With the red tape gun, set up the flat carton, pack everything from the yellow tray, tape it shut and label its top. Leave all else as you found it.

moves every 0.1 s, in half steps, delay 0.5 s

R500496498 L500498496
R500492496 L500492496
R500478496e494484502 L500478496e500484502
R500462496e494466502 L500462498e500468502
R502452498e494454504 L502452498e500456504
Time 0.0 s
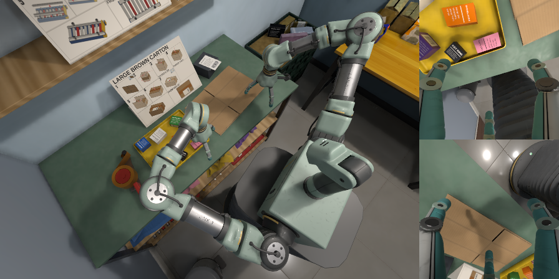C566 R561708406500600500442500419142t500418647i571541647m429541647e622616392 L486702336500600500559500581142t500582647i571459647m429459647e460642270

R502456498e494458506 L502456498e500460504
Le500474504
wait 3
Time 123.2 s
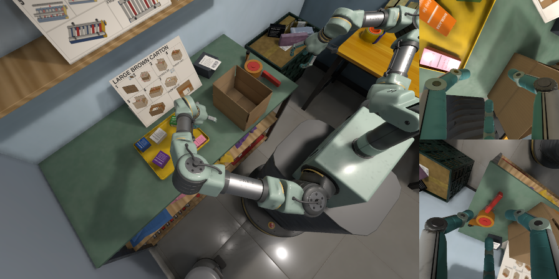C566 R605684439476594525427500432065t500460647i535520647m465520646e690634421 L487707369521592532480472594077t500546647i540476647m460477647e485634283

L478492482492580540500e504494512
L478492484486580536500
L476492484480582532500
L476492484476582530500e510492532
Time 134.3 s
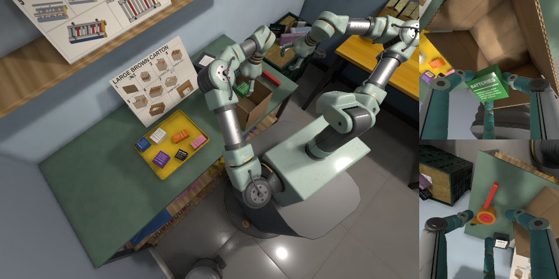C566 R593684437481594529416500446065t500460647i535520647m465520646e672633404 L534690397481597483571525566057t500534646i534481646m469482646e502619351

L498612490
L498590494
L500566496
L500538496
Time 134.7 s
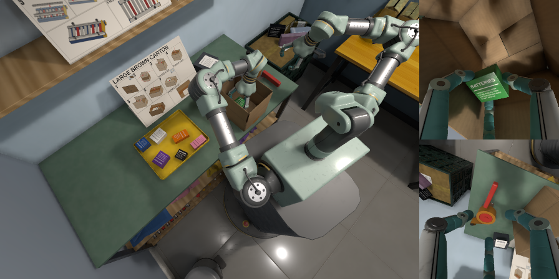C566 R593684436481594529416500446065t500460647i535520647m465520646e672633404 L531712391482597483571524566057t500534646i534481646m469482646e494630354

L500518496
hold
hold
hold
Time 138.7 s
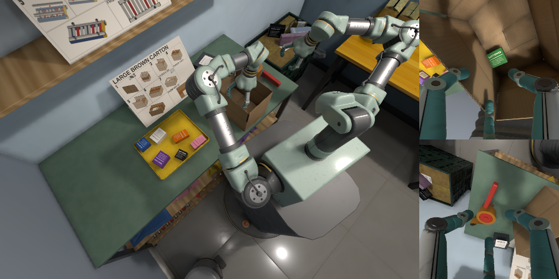C566 R593684436481594529416500446065t500460647i535520647m465520646e672634404 L530694389483597484571524566079t500547647i541476647m459477646e493620348

L354522403498488500500
L356538405498488502500
L358552407498488502500
L358562409500490502500
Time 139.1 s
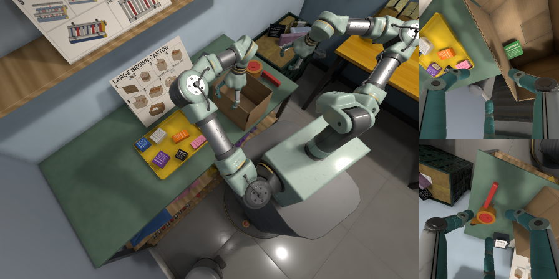C566 R593684437481594529416500446065t500460647i535520647m465520646e672633404 L514684380483597483569524569079t500547647i541476647m459477646e481613335

L358566409500490500500
L360568409500490500500
L360568407500490500500
L360568409500490500500e444572392
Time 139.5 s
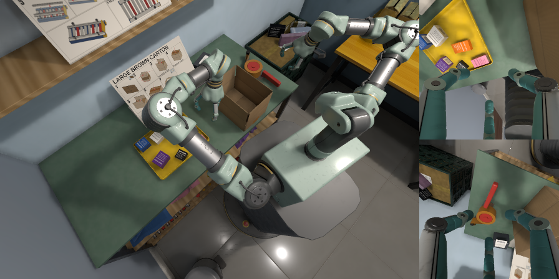C566 R593684436481594529416499446065t500460647i535520647m465520646e673634404 L492687365485597482564524573079t500547647i541476647m459477646e464615318

L360568409500490502500e448586392
L360568409500490502500e456590396
L360568409500488502500e464594400
L366564411498490502500e476580412
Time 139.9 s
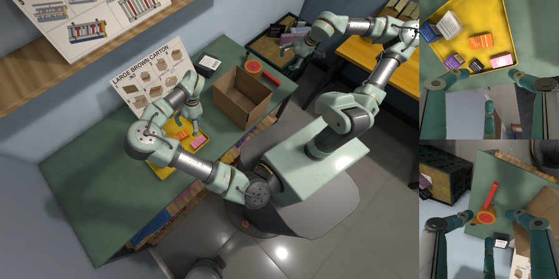C566 R593684436481594529416499446065t500460647i535520647m465520646e673634404 L470697352486597481560524576079t500547647i541476647m459477646e451622300

L402546434498492502500e486556440
L442526460e494530468
L478508482500498502500e498510490
hold
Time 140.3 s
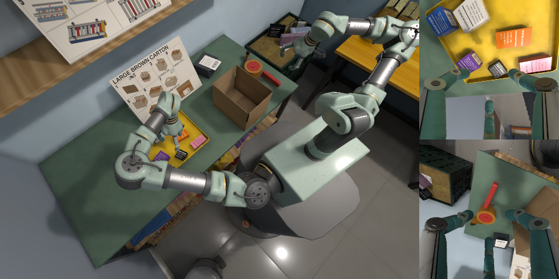C566 R593684436481594529416500446065t500460647i535520647m465520646e673634404 L448707339487597481556523579079t500547647i541476647m459477646e443634283

L500498498
hold
L502504498
L502530498
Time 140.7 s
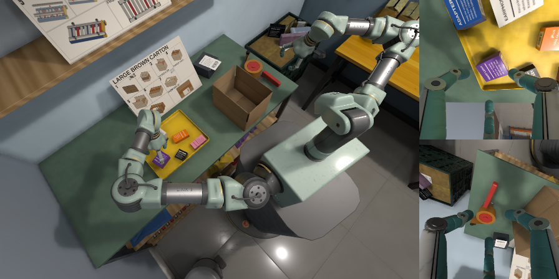C566 R592684436481594529416500446065t500460647i535520647m465520646e673634404 L431716328488597479552524582079t500547647i541476647m459477646e440644271

L504558498500502500500
L502570496
L502568498
L502558498
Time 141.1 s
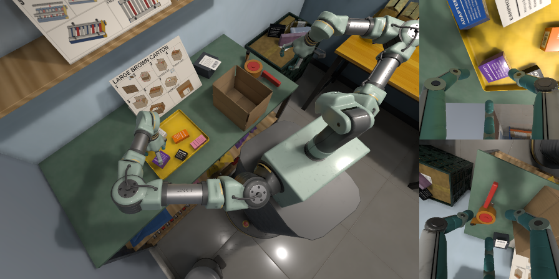C566 R592684436481594529416500446065t500460647i535520647m465520646e673634404 L430716327487597479552524582079t500547647i541476647m459477646e440644270

L502548498
L502532498
hold
hold
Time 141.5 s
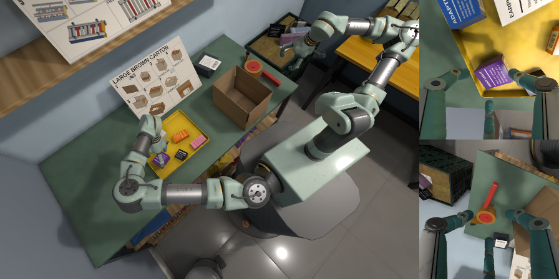C566 R592684436481594529416500446065t500460647i535520647m465520646e673634404 L431724327487597479552525582079t500547647i541476647m459477646e439647271

hold
hold
hold
hold
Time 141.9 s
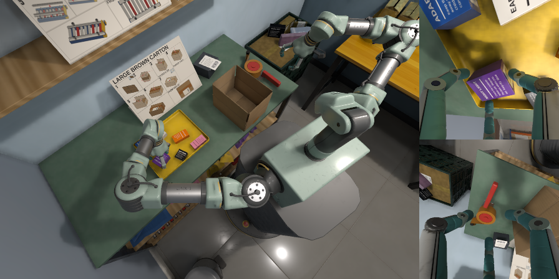C566 R592684436481594529416500446065t500460647i535520647m465520646e673634404 L431732327487597479552524582079t500547647i541476647m459477646e439651272

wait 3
Lt500492500i493504500m507504500
L502498500t500498500i498501500m502501500
Lt500494499i492504499m508504499
Lt500488498i485508497m515508497
L502496498t500485497i482511495m518510495
L502496498t500500501i499501500m501500500
Lt500496499i493504499m507504499
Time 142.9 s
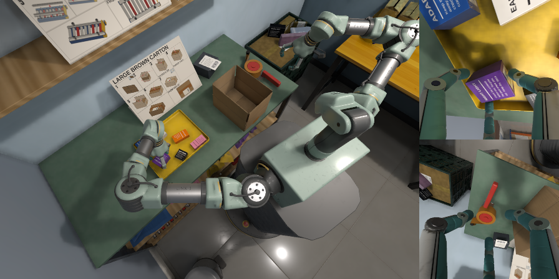C566 R592684436481594529416500446065t500460647i535520647m465520646e673634404 L431732327487597479552524582077t500546647i540477647m460477646e439652273

Lt500491498i486505497m514507497
Lt500488497i482507495m517509495
hold
Lm517508495
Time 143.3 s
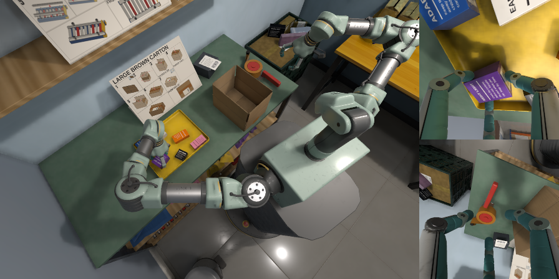C566 R592684436481594529416500446065t500460647i535520647m465520646e673634404 L431732327487597479552524582062t500539646i534481646m466481646e439652273

hold
hold
L502464498
L506432502500502500500
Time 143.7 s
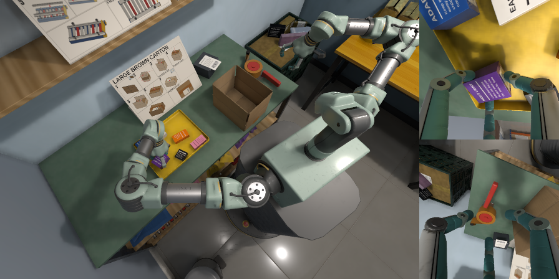C566 R592684436481594529416500446065t500460647i535520647m465520646e673634404 L431732327487597479552524582060t500538646i533482646m466482646e439652273

L526400522500514500500
L554386546500530500500
L582386572500548500500
L602390590500560500500i483506495m518507495
L612396600500566500500
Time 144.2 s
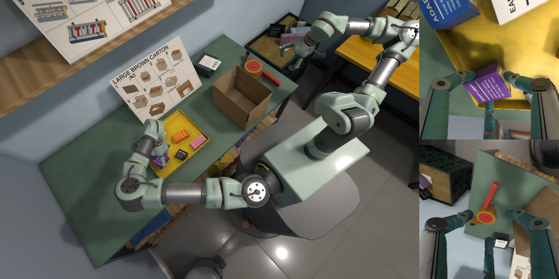C566 R592684436481594529416500446065t500460647i535520647m465520646e673634404 L431731327487597479552524582060t500538646i533482646m466482646e439651273

L618400602500568500500t500494498i481505495
L620402604500570500500t500496499m519505495
L620402602500570500500t500497499i482503495m518503495
L620402604500570500500i483502496m517502496
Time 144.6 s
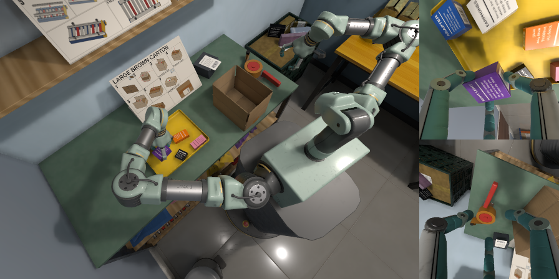C566 R592684436481594529416500446065t500460647i535520647m465520646e673634404 L438714335484597482565524572058t500535646i533482646m466483646e440643275

L618402602500570498500t500498500
L618404604500570498500m517502496
L618408604500570498500t500499500
L622420606500570500500i483502496m517501496
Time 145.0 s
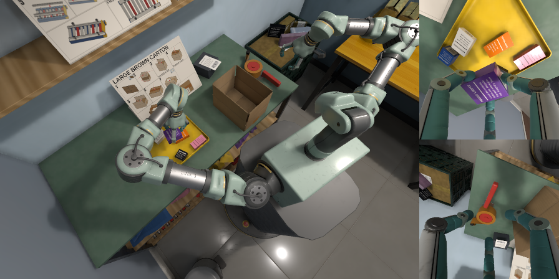C566 R592684436481594529416500446065t500460647i535520647m465520646e673633404 L456699351478597489586524545055t500532645i533483646m467483646e444632290

L626436608500570500500t500500499i484501496m516501496
L632458611502572500500t500501500m516500496
L636476613502572500500
L638490615502570498500t500495499i485508496m515507496
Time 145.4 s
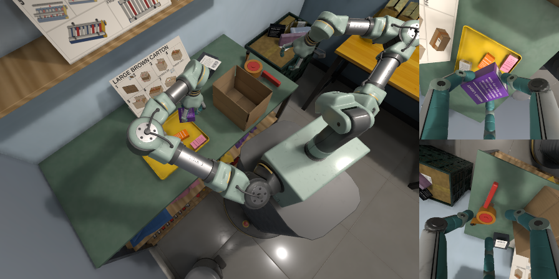C566 R593684436481594529416500446065t500460647i535520647m465520646e673633404 L474685367476597497597524510056t500532645i533482646m467483646e454621305

L638498615502570498500t500494498i484508495
L634506611502570498500i484508495m516508495
L624518602502568500500i484506496m516506496
L594554578502550500500t500496499i486505496m515504496
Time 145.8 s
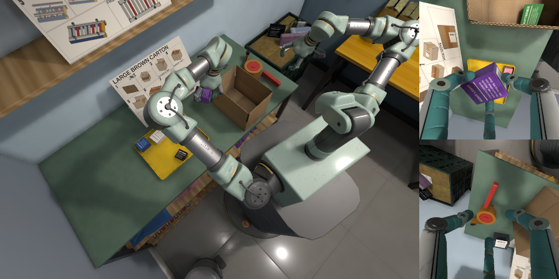C566 R593684437481594529416500446065t500460647i535520647m465520646e673633404 L493675385476597506593524474057t500533645i533482646m467482646e467613320

L558590552502530500500
L516622530i485504496
L486638518
L468640514
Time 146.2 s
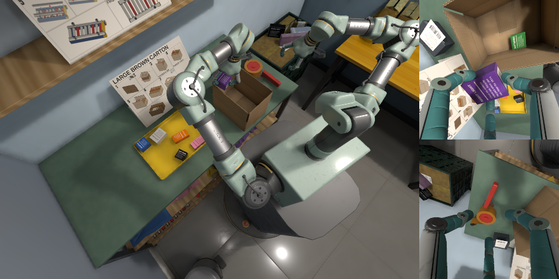C566 R593684437481594529416500446065t500460647i535520647m465520646e673633404 L514675403481597514578524442055t500533645i533484646m467484646e481613336

L464640510
L470634508
L480628504
L490620500
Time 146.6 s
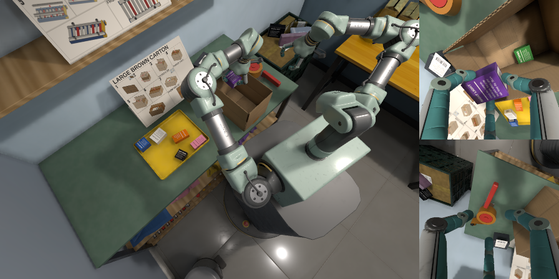C566 R593684437481594529416500446065t500460647i535520647m465520646e672633404 L523689412483597517566524429055t500533645i533484646m467484646e489621347

L496608498
L498588496
L498566496500502500500m515503496
L498540498i485503496
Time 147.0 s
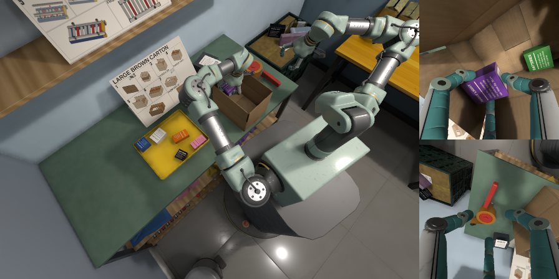C566 R593684437481594529416500446065t500460647i535520647m465520646e673633404 L518711415484597517566524429055t500533645i533484646m467484646e485634351

hold
hold
Lm516503496
Li485504496
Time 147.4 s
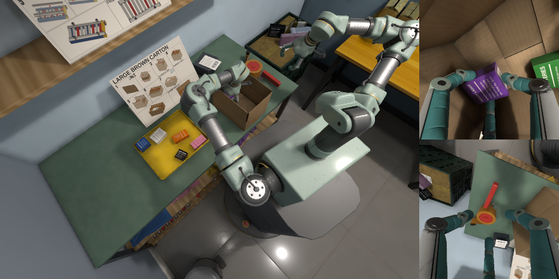C566 R593684436481594529416500446065t500460647i535520647m465520646e673633404 L517727415484597518566524429055t500533645i533484646m467484646e483646354

hold
Lt500497499i488503497m512503497
Lt500499500i496501499m504501499
Lt500501500i501500500m499500500
Lt500502500i502499500m498499500
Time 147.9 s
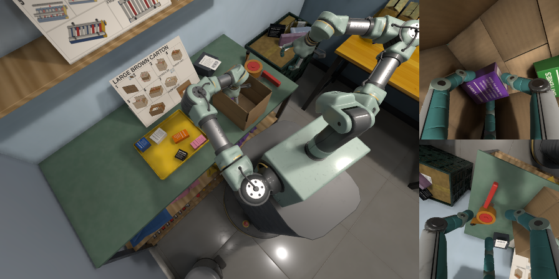C566 R593684436481594529416500446065t500460647i535520647m465520646e673633404 L517731415484597517566524429055t500532645i533483646m466483646e483649354

Lt500504500i503498500m498498500
Lt500505500i503498500m497498500
Lt500508501i504496500m496496500
L500496496t500507501m498497500
Lt500505501
Lt500503501m500498500
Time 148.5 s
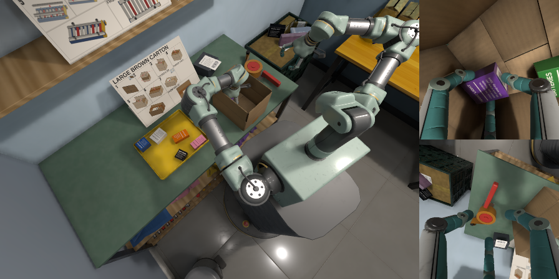C566 R593684437481594529416500446065t500460647i535520647m465520646e673633404 L517731415484597517566524428059t500534645i534482646m464483646e483649354

hold
hold
hold
hold
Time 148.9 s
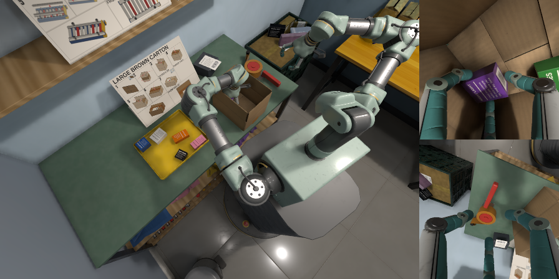C566 R593684436481594529416500446065t500460647i535520647m465520646e673633404 L517731415484597517566524428070t500541645i538479646m461480646e483649354

hold
L498498496
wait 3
L500464496t500503500i502498500m498499500
L500426496
L500378498
L500348496e506414478
L500326496
L496320496500498500500
